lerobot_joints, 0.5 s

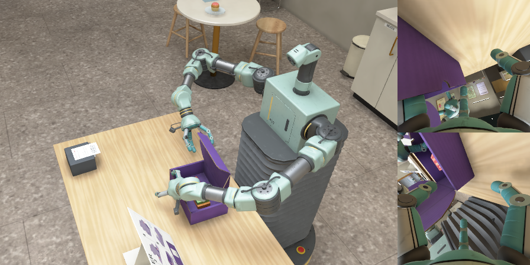R joints 74 71 -90 118 -66 52 -23, 387 -178 900, 0 81 -58, -85 -31 -43, 111, tips 0 -63 147, 56 32 147, -55 32 147. L joints 84 21 -101 72 -69 51 22, 585 -39 854, 2 -69 -72, 100 4 -1, 111, tips 0 63 146, 55 -32 146, -55 -31 147. Torso joints 318. Base. Camera 1008 936 2127, -36 -65 -67, -89 45 4
{"right_j1.pos": 73.5, "right_j2.pos": 70.8, "right_j3.pos": -90.2, "right_j4.pos": 118.2, "right_j5.pos": -66.4, "right_j6.pos": 51.8, "right_j7.pos": -22.8, "right_grip.pos": 78, "right_thumb_x.pos": 0.0, "right_thumb_y.pos": -63.2, "right_thumb_z.pos": 146.6, "right_index_x.pos": 55.6, "right_index_y.pos": 31.9, "right_index_z.pos": 146.7, "right_middle_x.pos": -54.7, "right_middle_y.pos": 31.7, "right_middle_z.pos": 146.9, "left_j1.pos": 83.6, "left_j2.pos": 20.9, "left_j3.pos": -100.9, "left_j4.pos": 72.4, "left_j5.pos": -69.4, "left_j6.pos": 51.0, "left_j7.pos": 22.2, "left_grip.pos": 78, "left_thumb_x.pos": 0.0, "left_thumb_y.pos": 63.5, "left_thumb_z.pos": 146.4, "left_index_x.pos": 55.2, "left_index_y.pos": -31.9, "left_index_z.pos": 146.4, "left_middle_x.pos": -54.5, "left_middle_y.pos": -31.5, "left_middle_z.pos": 146.6, "t1.pos": 317.6, "forward.pos": 0.0, "left.pos": 0.0, "turn_left.pos": 0.0}

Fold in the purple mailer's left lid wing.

{"right_j1.pos": 75.2, "right_j2.pos": 67.3, "right_j3.pos": -90.1, "right_j4.pos": 114.2, "right_j5.pos": -68.2, "right_j6.pos": 47.9, "right_j7.pos": -9.5, "right_grip.pos": 78, "right_thumb_x.pos": 0.0, "right_thumb_y.pos": -63.1, "right_thumb_z.pos": 146.5, "right_index_x.pos": 55.9, "right_index_y.pos": 31.6, "right_index_z.pos": 146.7, "right_middle_x.pos": -54.8, "right_middle_y.pos": 31.6, "right_middle_z.pos": 146.8, "left_j1.pos": 82.6, "left_j2.pos": 20.6, "left_j3.pos": -100.9, "left_j4.pos": 71.4, "left_j5.pos": -69.4, "left_j6.pos": 51.0, "left_j7.pos": 21.3, "left_grip.pos": 87, "left_thumb_x.pos": 0.0, "left_thumb_y.pos": 64.0, "left_thumb_z.pos": 146.4, "left_index_x.pos": 76.3, "left_index_y.pos": -33.0, "left_index_z.pos": 141.8, "left_middle_x.pos": -54.2, "left_middle_y.pos": -31.3, "left_middle_z.pos": 146.5, "t1.pos": 317.4, "forward.pos": 0.1, "left.pos": -0.1, "turn_left.pos": 0.0}
